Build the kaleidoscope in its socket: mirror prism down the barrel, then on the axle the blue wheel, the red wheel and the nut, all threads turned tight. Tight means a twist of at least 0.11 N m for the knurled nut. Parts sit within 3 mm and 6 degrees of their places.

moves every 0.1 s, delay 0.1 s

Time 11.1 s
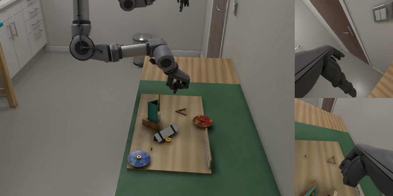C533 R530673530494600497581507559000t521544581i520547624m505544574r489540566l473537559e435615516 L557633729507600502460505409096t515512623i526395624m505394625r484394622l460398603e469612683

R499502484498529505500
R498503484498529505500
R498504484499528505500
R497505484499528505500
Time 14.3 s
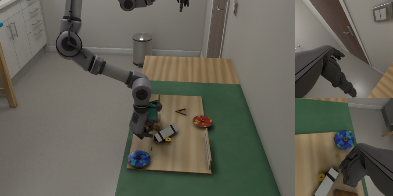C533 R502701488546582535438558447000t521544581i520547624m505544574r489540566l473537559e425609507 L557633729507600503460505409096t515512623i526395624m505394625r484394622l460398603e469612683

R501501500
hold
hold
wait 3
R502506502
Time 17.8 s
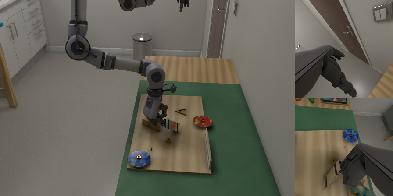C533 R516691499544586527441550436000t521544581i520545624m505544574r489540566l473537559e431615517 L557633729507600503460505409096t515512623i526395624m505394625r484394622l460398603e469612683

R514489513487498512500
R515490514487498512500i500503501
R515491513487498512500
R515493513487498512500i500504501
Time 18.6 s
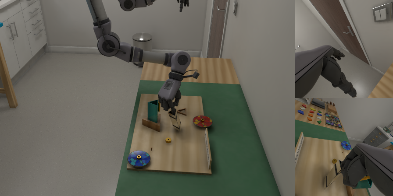C533 R527684509511599495436503424000t521543581i520546624m505544574r489540566l473537559e457621544 L557633729507600503460505409096t515512623i526395624m505394625r484394622l460398603e469612683

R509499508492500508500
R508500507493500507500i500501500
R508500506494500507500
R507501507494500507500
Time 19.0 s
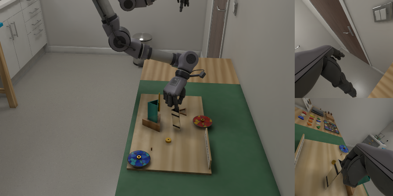C533 R530684512500599484436488424000t521544581i520547624m505544574r489540566l473537559e468619551 L557633729507600503460505409096t515512623i526395624m505394625r484394622l460398603e469612683

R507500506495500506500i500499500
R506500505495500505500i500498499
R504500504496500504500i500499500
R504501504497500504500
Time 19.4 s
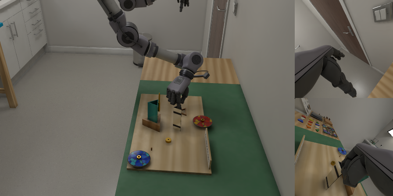C533 R532684514491597477438477425000t521544581i520546624m505544574r489540566l473537559e477615555 L557633729507600503460505409096t515512623i526395624m505394625r484394622l460398603e469612683

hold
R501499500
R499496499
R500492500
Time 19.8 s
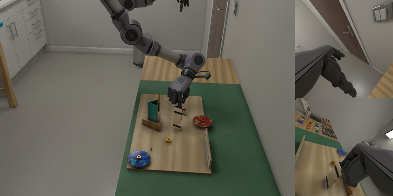C533 R533684514489596475438474426000t521544581i520547624m505544574r489540566l473537559e481613557 L557633729507600503460505409096t515512623i526395624m505394625r484394622l460398603e469612683

R500489500
R500487500
R500484499
R500483500
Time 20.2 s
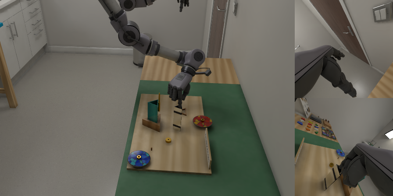C533 R533679514489596475438474426000t521544581i520547624m505544574r489540566l473537559e478614556 L557633729507600502460505409096t515512623i526395624m505394625r484394622l460398603e469612683

R500489500
R500496500
hold
hold
Ri500501500
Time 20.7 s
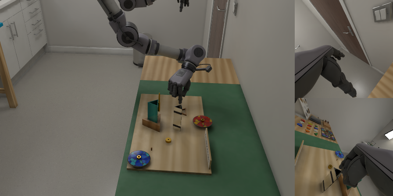C533 R533675514489596475438474426000t521544581i520547624m505544574r489540566l473537559e477615556 L557633729507600503460505409096t515512623i526395624m505394625r484394622l460398603e469612683

Rt500501508i501509503m500500504
Rt498492529i502526505m500505522
Rt495468542i504546503m500528543
Rt495449532i504544499m500551543
Rt497456513i503535495m500554525
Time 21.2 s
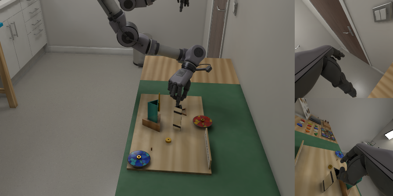C533 R533675514489596475438474426029t518525619i523580629m505559611r489540566l473537559e477615556 L557633729507600503460505409096t515512623i526395624m505394625r484394622l460398603e469612683

Rt499474499m500532506
Rt499490498m500516500
hold
hold
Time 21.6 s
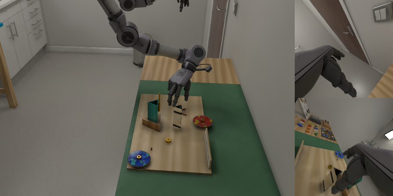C533 R533675514489596475438474426096t515489623i526605624m505605626r489540566l473537559e477615556 L557633729507600503460505409096t515512623i526395624m505394625r484394622l460398603e469612683

R500499500500495500500t500506501i500497501m500496500
R500498500502490499500t500510501i499494501m500492500
R499497500504483499500t500512501i499491501m500490500
R499495499505477499500t500511500i499490500m500490500
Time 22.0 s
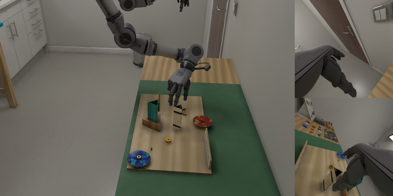C533 R533674514492597476445476420089t515496624i525600626m505600626r489540566l473537559e474616556 L557633729507600502460505409096t515512623i526395624m505394625r484394622l460398603e469612683

R499494499506473499500t500510500i499490500m500489500
R500494499506473499500t500510500i499490500m500489500
R500494498505475499500i499490500m500489500
R500495498505478500500t500505500i499490500m500489500
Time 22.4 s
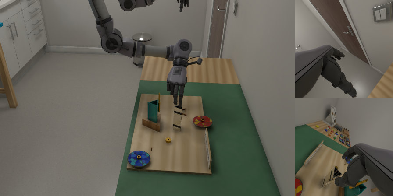C533 R533672514500599483479484404062t515509624i524587626m505586626r489540566l473537559e459622554 L557633729507600502460505409096t515512623i526395624m505394625r484394622l460398603e469612683

R500495499505478501500t500504500i500496500m500495500
R501494499505476501500i500496500m500496500
R500494499506475502500t500503500
R500494498506474503500t500503499i500497499m500497499r500500499
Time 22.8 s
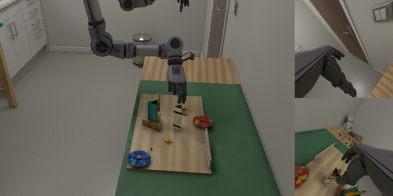C533 R534670514503600491511491401049t515514624i523579626m505578626r489540566l473537559e449624550 L557633729507600502460505409096t515512623i526395624m505394625r484394622l460398603e469612683

R501494499505476503500t500511499i499493499m500494499r500500498l500501498
R501495499504480502500t499500500i500499500m500501500r500501500l500501500
R501498500503486502500t500498500i500502500r500500501l500500501
R500502499502491501500r500500501
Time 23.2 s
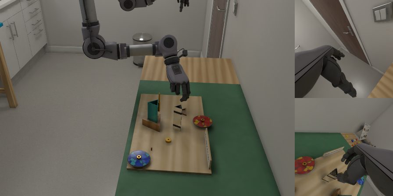C533 R534667514501600498542498409041t515519624i523575625m505575625r489540566l473538559e442624543 L557633729507600502460505409096t515512623i526395624m505394625r484394622l460398603e469612683

R500511500501495501500m500501500
R499517500
R500514500
R500505500
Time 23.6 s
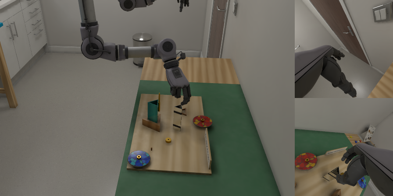C533 R534672514499600500548500412046t515517624i523578625m505577625r489540566l473538560e440624542 L557633729507600503460505409096t515512623i526395624m505394625r484394622l460398603e469612683

hold
hold
hold
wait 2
R500507500
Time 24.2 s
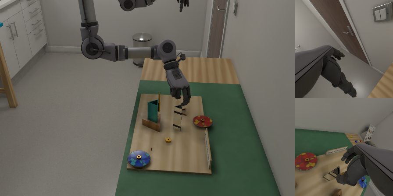C533 R534673514500600500548500412046t515517624i523578625m505577625r489540566l473538560e440624542 L557633729507600503460505409096t515512623i526395624m505394625r484394622l460398603e469612683

R500514500
R500518501
R501518501500501499500
R500517501
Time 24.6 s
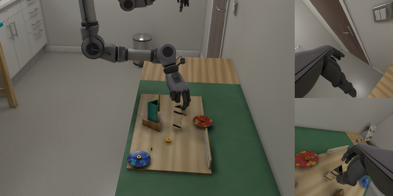C533 R534678514500600499548500412046t515517624i523578625m505577625r489540566l473538560e440624543 L557633729507600503460505409096t515512623i526395624m505394625r484394622l460398603e469612683

R500514500
R500508500
R500503500
hold
